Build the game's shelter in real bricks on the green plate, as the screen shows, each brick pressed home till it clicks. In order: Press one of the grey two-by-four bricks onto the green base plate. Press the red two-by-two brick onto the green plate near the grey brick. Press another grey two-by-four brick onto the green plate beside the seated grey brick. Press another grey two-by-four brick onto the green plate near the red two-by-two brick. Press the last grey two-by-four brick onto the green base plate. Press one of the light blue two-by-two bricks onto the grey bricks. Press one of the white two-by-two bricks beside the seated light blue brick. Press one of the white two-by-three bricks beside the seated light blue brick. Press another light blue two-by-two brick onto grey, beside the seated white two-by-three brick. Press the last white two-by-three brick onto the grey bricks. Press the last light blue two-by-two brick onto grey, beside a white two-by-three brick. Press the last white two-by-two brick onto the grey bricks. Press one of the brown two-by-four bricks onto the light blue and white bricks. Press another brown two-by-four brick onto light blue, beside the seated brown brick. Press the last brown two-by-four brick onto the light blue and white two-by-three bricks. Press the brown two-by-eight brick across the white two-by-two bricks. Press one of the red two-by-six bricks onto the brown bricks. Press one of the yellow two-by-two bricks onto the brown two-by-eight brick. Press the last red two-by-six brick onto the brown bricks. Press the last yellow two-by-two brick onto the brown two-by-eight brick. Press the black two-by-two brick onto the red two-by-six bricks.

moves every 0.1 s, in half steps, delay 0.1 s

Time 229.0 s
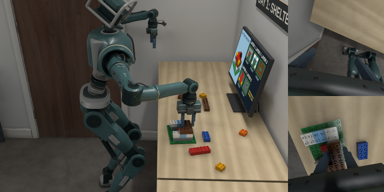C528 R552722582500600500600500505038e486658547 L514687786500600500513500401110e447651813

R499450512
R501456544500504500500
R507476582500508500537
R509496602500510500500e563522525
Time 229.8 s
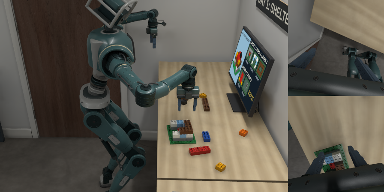C528 R554715609500600500600500496070e502664555 L514687786500600500513500401110e447652813

R508508608500514500500
R508508608500514500500
R507510606500514500500
R505510606502512500500
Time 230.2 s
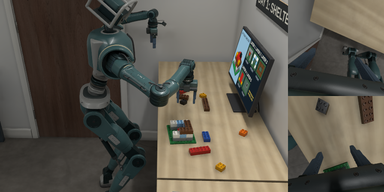C528 R555717635500600499599500485075e521672572 L514687786500600500513500401110e447652813

R507508606502512500500
R508508608500512500500
R507510606500514500500
R507514600502514500500
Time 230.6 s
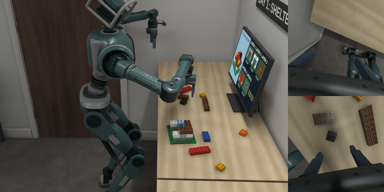C528 R557719659499600499597501475075e532676592 L514687786500600500513500401110e447652813

R505520588502512498500
R503524562500510498500
R502526536500508500500
R501516514
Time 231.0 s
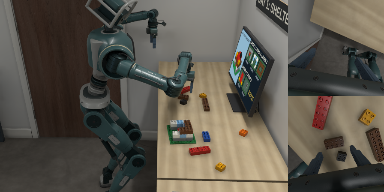C528 R557722674500600499595500468075e536678603 L514687786500600500513500401110e447652813

R500506504
hold
hold
R500516498
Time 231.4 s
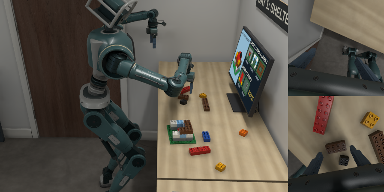C528 R557724676500600500594500466075e536679605 L514687786500600500513500401110e447652813

R500532498500498500500
R500538498
R500534500
R500524500
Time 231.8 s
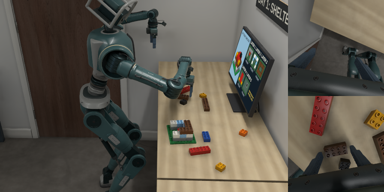C528 R557732676500600500594500467075e535682604 L514687786500600500513500401110e447652813

R500512500
R500504500
hold
R500500500500500500460
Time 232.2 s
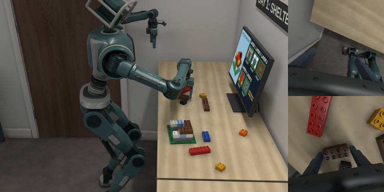C528 R557733676500600500594500467075e534683604 L514687786500600500513500401110e447652813

R500500500500500500460
R500500500500500500460
R500500500500500500460
R500496500500500500490
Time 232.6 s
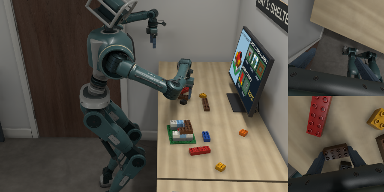C528 R557733676500600500594500467062e534683604 L514687786500600500513500401110e447652813

R500472500500500500490
R499446494500500500490
R494440464500496500500
R491448431500492500500
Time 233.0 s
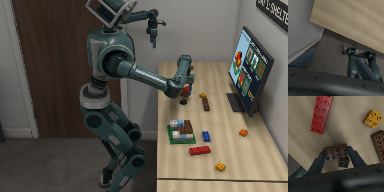C528 R557724673500600500595500468062e535679601 L514687786500600500513500401110e447652813

R488462407500490500500
R487476397500486500500
R486484393500486502500
R486484393500486502500
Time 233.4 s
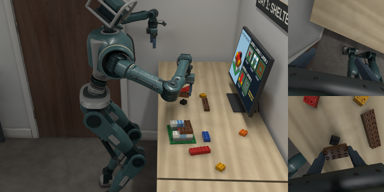C528 R555718654500600500597500476062e530675587 L514687786500600500513500401110e447652813

R484484391498486500500
R484484393498486500500
R486484393498484500500
R486484393500484500500
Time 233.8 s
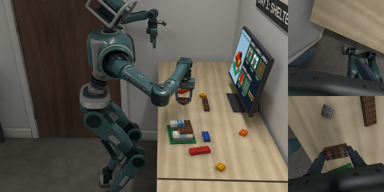C528 R551714628500600500599500488062e513669563 L514687786500600500513500401110e447652813

R486484391500486500500
R486484393500486502500
R487490399498486502500
R488498409498486500500
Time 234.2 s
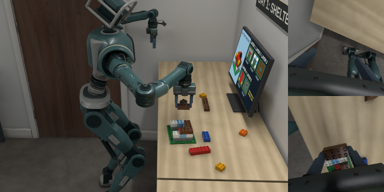C528 R549711607500600501600500497062e500663553 L514687786500600500513500401110e447652813

R491510433500488500500
R496516458500490500500
R498514480
hold
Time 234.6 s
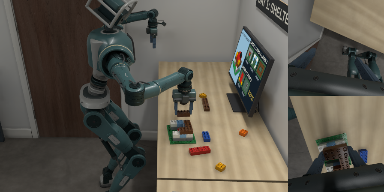C528 R547714594500600500600500506062e488659548 L514687786500600500513500401110e447652813

hold
hold
R500516502
R502530500
R502530496
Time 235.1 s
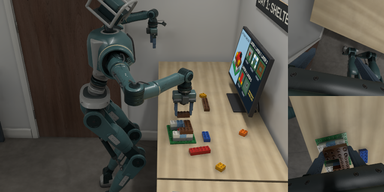C528 R547715595500600500600500506062e488659548 L514687786500600500513500401110e447652813

R502520496
R500516498
R500516500
R500516500
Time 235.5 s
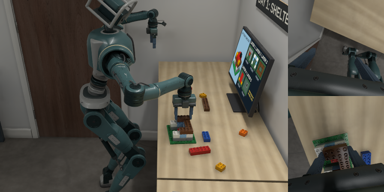C528 R548720594500600500600500506062e488660548 L514687786500600500513500401110e447652813

R500516500
R500522500
R500528500
R500526500
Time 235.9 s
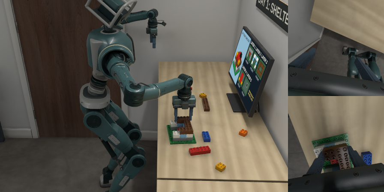C528 R547722594500600500600500505062e488660548 L514687786500600500513500401110e447651813

hold
hold
R500514500
R500506500
R500502500
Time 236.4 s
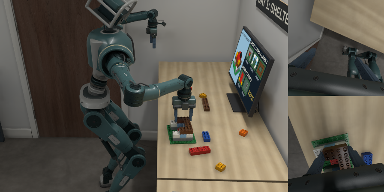C528 R548722594500600500600500505062e488660548 L514687786500600500513500401110e447652813

R500500500500500500510
R500500500500500500508
hold
hold
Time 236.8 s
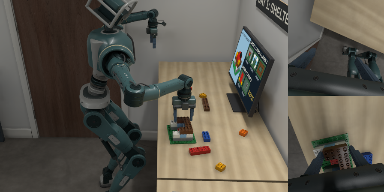C528 R548722594500600500600500505070e488660548 L514687786500600500513500401110e447652813

R500494502
R500472504
R507452511
R526458539
R548480569500502502473e580524536
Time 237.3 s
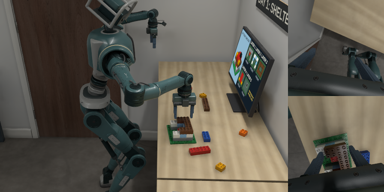C528 R549715596500600500600500505070e492661549 L514687786500600500513500401110e447651813

R559498584500504502500e594532550
R562506588500504500500
R562512590500504498500
R562512590500504498500
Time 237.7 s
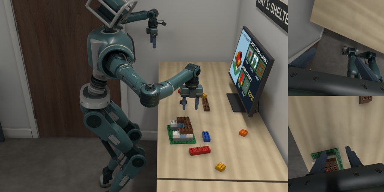C528 R561715614499600500600501503044e512668562 L514687786500600500513500401110e447651813

R562512590500504500500
R562510590500504500500
R560510590500504498500
R560512588502504498500
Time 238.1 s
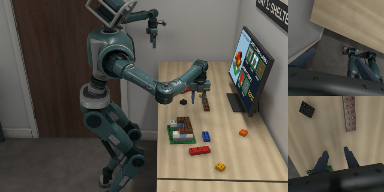C528 R573717631499600500600501500043e524671575 L514687786500600500513500401110e447651813

R557518582502506500500
R552522573
R536526552500504498500
R521526530
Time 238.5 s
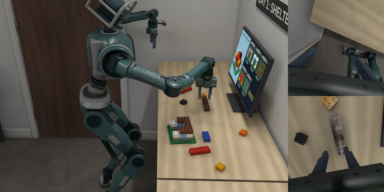C528 R585721649499600500600501497043e535672594 L514687786500600500513500401110e447651813

R509518511
hold
hold
hold
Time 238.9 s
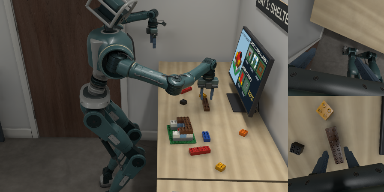C528 R588724653500600500600500495043e536673599 L514687786500600500513500401110e447651813

hold
hold
R500518500
R500536498500498500500
R500542500
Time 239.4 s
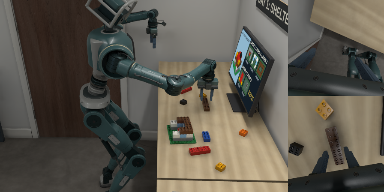C528 R588727653500600500600500496043e536674599 L514687786500600500513500401110e447651813

R500534500
R500522500
R500512500
hold
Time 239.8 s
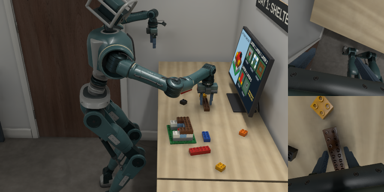C528 R588733653500600500600500496043e535677600 L514687786500600500513500401110e447651813

hold
R500500500500500500460
R500500500500500500460
R500500500500500500460
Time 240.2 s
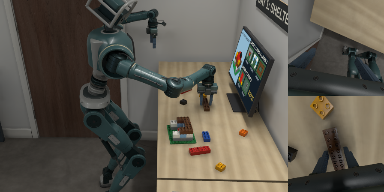C528 R588734653500600500600500496033e535677600 L514687786500600500513500401110e447651813

R500500500500500500467
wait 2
R500496498
R498472496
R493448491
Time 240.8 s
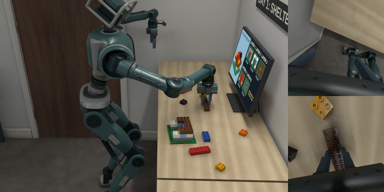C528 R588733653500600500600500496030e535677600 L514687786500600500513500401110e447651813

R476444466
R457452440
R446462425500498500500
R441472422500496502500
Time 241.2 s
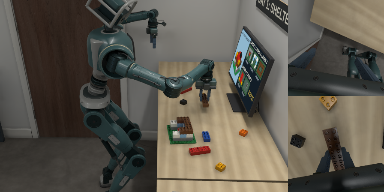C528 R583723646500600500600500496030e532673590 L514687786500600500513500401110e447651813

R439474420
R439474418500498502500
R441476418500496500500
R441476418
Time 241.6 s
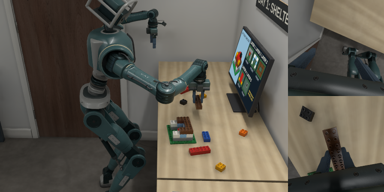C528 R568716627500600500600500499030e518669568 L514687786500600500513500401110e447651813

R439480418500498502500
R439484418500496502500
R439490418
R439492416498498502500
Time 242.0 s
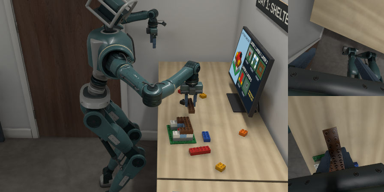C528 R555712609500600500600500502030e500663554 L514687786500600500513500401110e447651813

R439494416498496500500
R441496418500496500500
R443500424
R451506433500498502500
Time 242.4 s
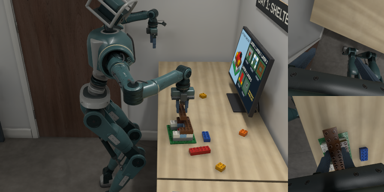C528 R543710591500600500600500504030e479653545 L514687786500600500513500401110e447651813

R465516452
R479520470500498500500
R491514487
hold
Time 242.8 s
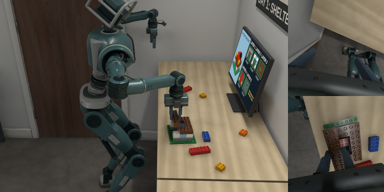C528 R536714582500600500600500505030e471648544 L514687786500600500513500401110e447651813

hold
R502518500
R502532500
R502532500
